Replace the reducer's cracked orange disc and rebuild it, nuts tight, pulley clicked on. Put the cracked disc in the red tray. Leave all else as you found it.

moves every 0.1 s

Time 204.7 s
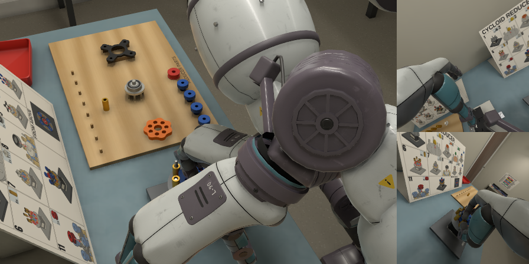C546 R503660373489598513435482574000t524543633i528571635m509555579e499563442 L497624314501600500593499538119t522514652i530370654m506370654e608625274

R500490500
R500491500
R500491500
R500488500
R500484500
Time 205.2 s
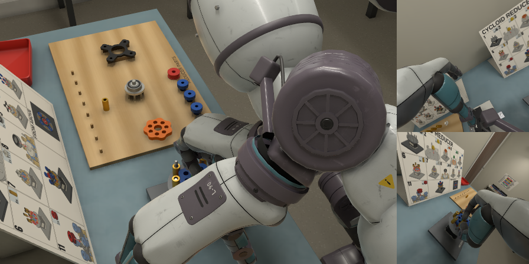C546 R503655373489598513435482574000t524544633i528571635m509555579e500560443 L497624314501600500593499538119t522514652i530370654m506370654e608625274

R500483500
R500486500
R500492500
hold
hold
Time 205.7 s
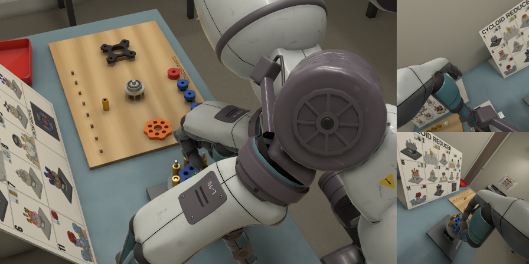C546 R503650373489598513435482574000t524544633i528571635m509555579e500557445 L497624314501600500593499538119t522514652i530370654m506370654e608625274

R495500507500494500500e499494510
R489499514500487500500e495491524
R483498523499479499500e491489541
R478498530499473499500e489490555
R472498537499467500500e488491573
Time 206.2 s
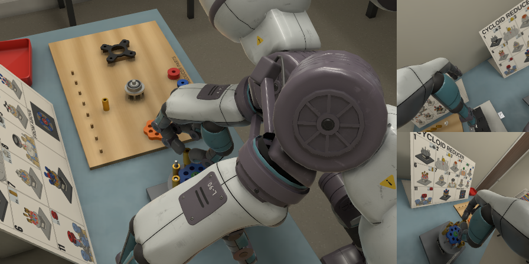C546 R495649383486599509414483549000t524544633i528571635m509555579e497553460 L497624314501600500593500538119t522514652i530370654m506370654e609625274

R469499540499463500500e490494587
R470499540499463500500e498492591
R472499538499465500500e503498592
R474500535499466500500e504510594
R474504535499466500500e506523597
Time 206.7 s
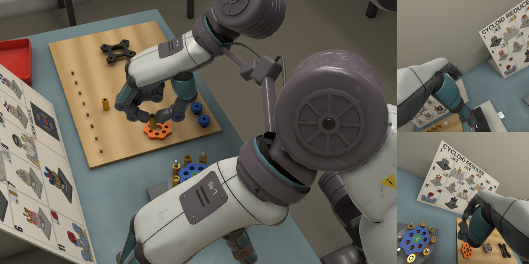C546 R480649402483599499402483488000t524544633i528571635m509555579e496552505 L497624314500600500593500538119t522514652i530370654m506370654e609625274

R473508535499466500500e511532597
R471513536499466500500e516540594
R470518537498465499500e523541590
R472520536498466499500e526536576
R476518531498471499500e523526553
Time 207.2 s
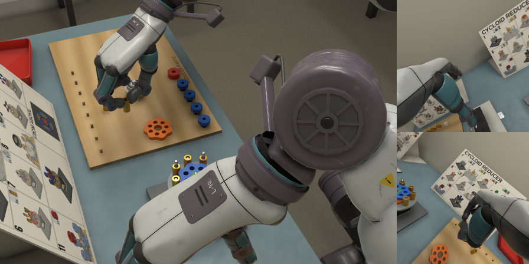C546 R466657419487599490427484434000t524544633i528571635m509555579e504570549 L497624314501600500593500538119t522514652i530370654m506370654e609625274

R480515525499475500500e518514534
R481514522499478500500e514503520
R483515520499481499500e509501512
R485517517499484499500e504508510
R487520515499486499500e499519508
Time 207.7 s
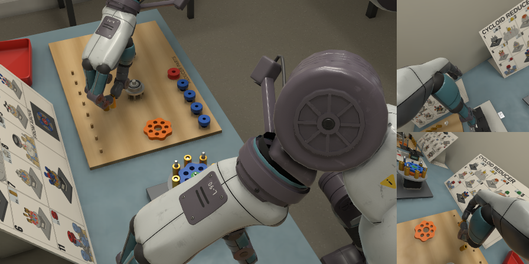C546 R458666429492599485455483412000t524544633i528571635m509555579e510574559 L497624314501600500593500538119t522514652i530370654m506370654e609625274

R489523512499488500500e497526509
R494525507499493500500e495528506
R498524503e495524504
R500518500e496518502
R501512500e498512502
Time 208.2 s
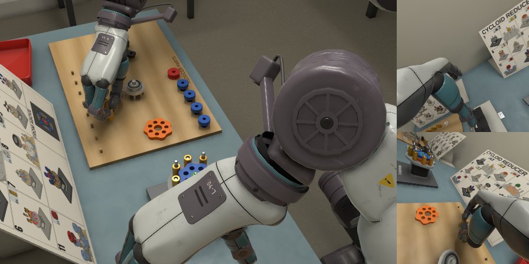C546 R455677432493598484462483409000t524544633i528571635m509555579e508586562 L497624314501600500593500538119t522514652i530370654m506370654e608625274

R501509500t502505498i500496498m500501499e498512501
R500507500t501503499i500497499e499512503
R500504499t500501500i500499500m500499500e499510502
Rt499500500i500501500m500499501e499507500
R501502499t499499500
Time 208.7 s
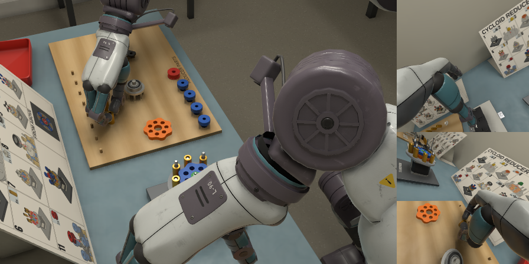C546 R455679432494598484462483409000t524543633i527572635m509555579e508591563 L497624314501600500593500538119t522514652i530370654m506370654e608625274

Rt500499500i500501500
R500501500t500498500i500501500
Rt500496500i500504500
hold
Rt501498500m500500503
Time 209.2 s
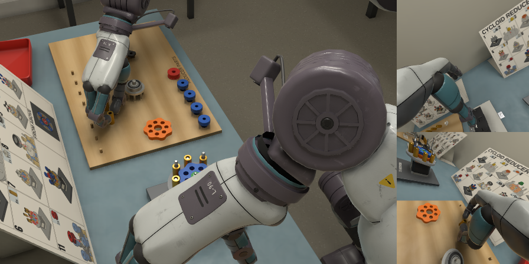C546 R455679432493598484462483409007t524539633i527576635m509555580e508591563 L497624314501600500593500538119t522514652i530370654m506370654e608625274

R500496500m500500507
R500488500m500500507e503506505
R503478496500498500500i499500500m500500507e504512508
R508468490500495500500m500499506e502514506
R517463480500490500500t500501500m500500505e497510499
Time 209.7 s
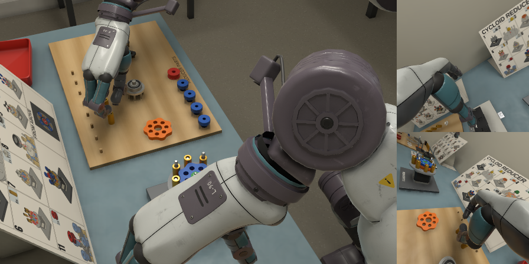C546 R457671430494598484465483408007t525539633i526577635m509554590e509595566 L497624314501600500593499538119t522514652i530370654m506370654e608625274

R527465468500483500500
R536470458500479500500
R539472453500477499500e477490468
R540477453500476499500e475492463
R541483452499475499500e474494459
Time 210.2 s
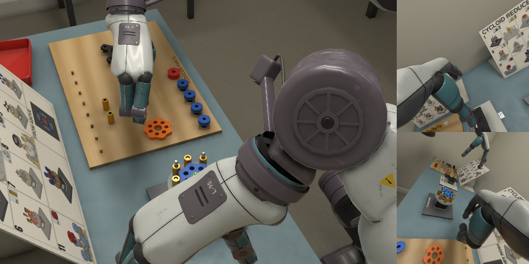C546 R477654407500599483504483402006t525539633i526577635m509555592e500592553 L497624314501600500593499538119t522514652i530370654m506370654e608625274

R541492452499476499500
R539498453500477499500
R534503460500480499500e477508456
R525503471499485499500e484506466
R516502483499491499500
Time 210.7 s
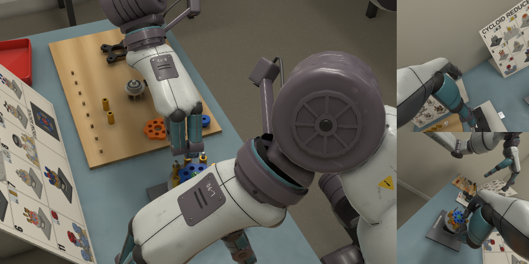C546 R495653388506599484538483409006t525540633i526577635m509555592e488594531 L497624314501600500593499538119t522514652i530370654m506370654e608625274

R507501493
hold
hold
R500500500500500500500
R500504500
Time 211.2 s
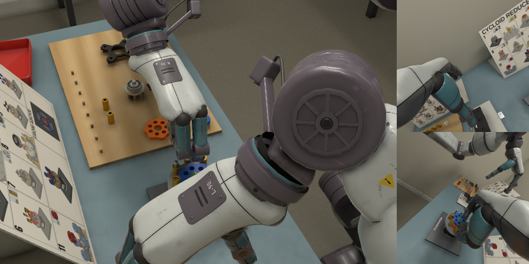C546 R496653387507598484539483410006t525540633i526577635m509555592e487595529 L497624314501600500593499538119t522514652i530370654m506370654e609625274

R500511501
R500517501
R500517501
R500515500e499503499
R500511500
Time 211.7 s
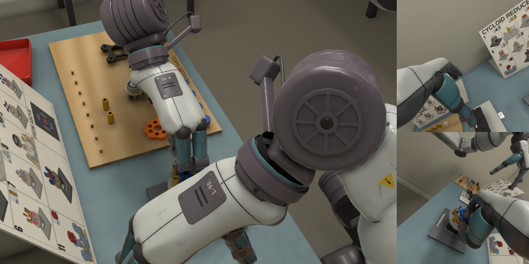C546 R496661387507598484539483410006t525540633i526577635m509555592e486598529 L497624314501600500593500538119t522514652i530370654m506370654e609625274

R500507500
hold
hold
Rt500501500i500499501
Rt499504500i500496501
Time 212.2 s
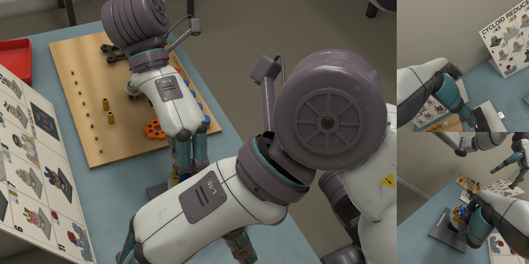C546 R496662387507598484539482410005t525540633i527576635m509555592e486598529 L497624314501600500593500538119t522514652i530370654m506370654e608625274

hold
Rt500499500i501496501
Ri500495501
Rt500500499i500500501
Rt500504499i500500499
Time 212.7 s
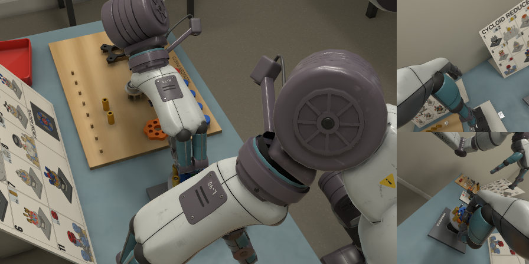C546 R496662387507598484539483410002t524540633i527571635m509555592e486598529 L497624314501600500593500538119t522514652i530370654m506370654e608625274

Rt500506498i500499498m500500497
Rt501507498i501497498m500499496
Rt501505498
Rt501505498i501496499m500500496
Rm500500496
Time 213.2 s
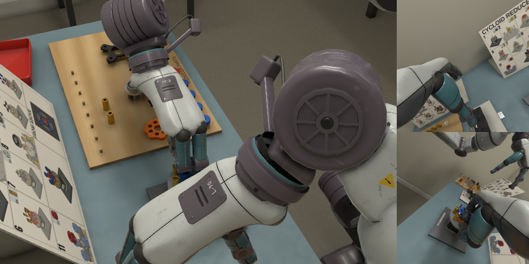C546 R495662387507598484539482410000t524542633i528571634m509554587e486598529 L497624314501600500593500538119t522514652i530370654m506370654e608625274

Rm500500496
Rm500500496
hold
Rm500500496
R500497499
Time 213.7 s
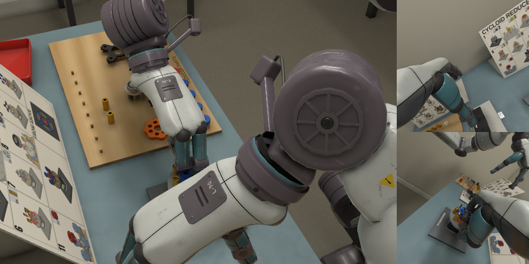C546 R495662387507598484539483410000t524542633i528571635m509554581e486598529 L497624314501600500593500538119t522514652i530370654m506370654e608625274

R500494499
R500491500i500496498m500501498
R500490500
R500489500
R500490499
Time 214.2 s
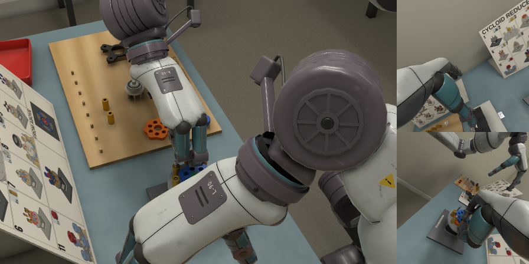C546 R495657387507598484539483410000t524542633i527571635m509555579e487597529 L497624314501600500593500538119t522514652i530370654m506370654e608625274

R500487500
R500484500e502490500
R500483500
R500486499
R500492500
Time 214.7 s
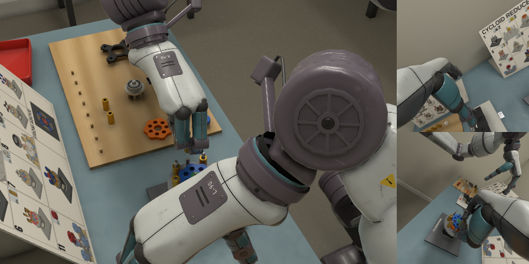C546 R496650387507598484539483410000t524542633i527571635m509555579e487593529 L497624314501600500593500538119t522514652i530370654m506370654e609625274

hold
R500500500
hold
R500500501
R495499505500497500500
R489499511500493500500
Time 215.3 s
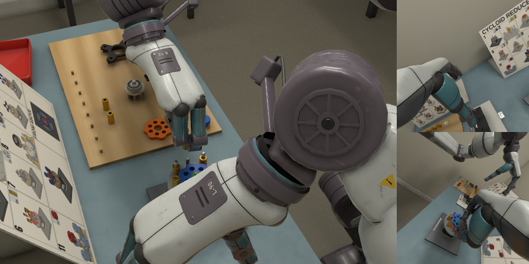C546 R494649388507599484542483411000t524542633i527571635m509555579e487594530 L497624314501600500593500538119t522514652i530370654m506370654e609625274

R481499518500489500500e500512505
R475499524500485500500e500514505
R468500531500480500500e499516503
R463503536500477500500e497516497
R461511538501476500500e496516494
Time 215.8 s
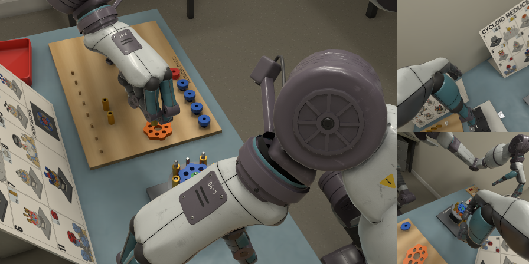C546 R479650403511598486568482429000t524543633i527571635m509555579e487602532 L497624314501600500593500538119t522514652i530370654m506370654e608625274

R462518537501476500500e494514488
R464527535502477499500e493516485
R466531533502479500500e493516484
R471535528502482500500e495514486
R478536522502486500500e495512486
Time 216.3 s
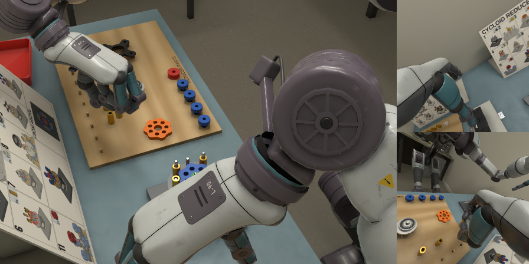C546 R462665420516598491589481458000t524543633i527571635m509555578e485610527 L497624314501600500593500538119t522514652i530370654m506370654e608625274

R488535513502492501500e497512491
R496531505e498511495
R499522500501499501500
R500515500
R500509500
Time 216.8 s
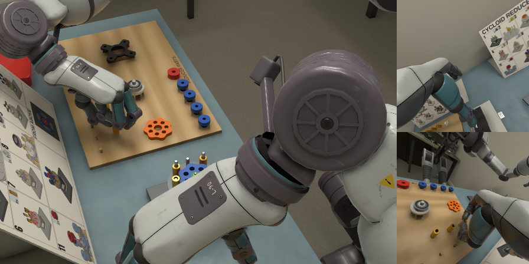C546 R460677422516598493591482462000t524543633i527571635m509555578e484616524 L497624314501600500593500538119t522514652i530370654m506370654e608625274

R500508500i501496499
R500505500t500502499i500498499
Rt500499500i500501500
hold
Rt500499500i500501500
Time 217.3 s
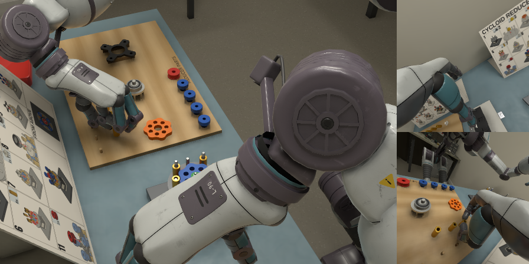C546 R460679423516599493591483462002t524541633i527572635m509555578e484617524 L497624314501600500593500538119t522514652i530370654m506370654e608625274

Rt500499500i500501500
Rt500497500i499503500
Rt500496500
Rt500498500i500503500m500500502
Rt500501500i500502500m500499507
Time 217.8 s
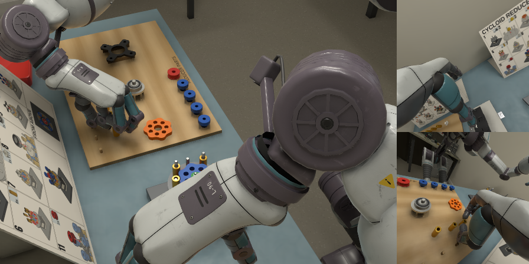C546 R460679423516599493591483462007t524538633i527576635m509555580e484617524 L497624314501600500593499538119t522514652i530370654m506370654e608625274

Rt500501500m500498509
Rm500499509
Ri500501500m500500507
hold
Rm500501503
R500499500
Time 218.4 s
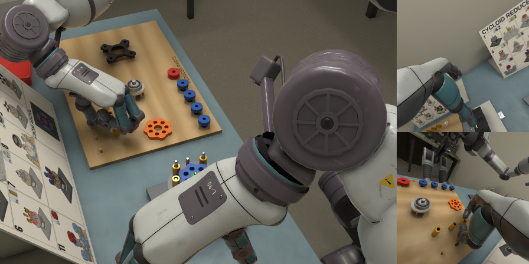C546 R460679423516599493591483462006t524539633i527577635m509554592e484617524 L497624314501600500593500538119t522514652i530370654m506370654e608625274

R500494500
R500486500
R502474497e500487500
R506465491500501500500t500501500i500499500e499482498
R516462479500502500500e498482494
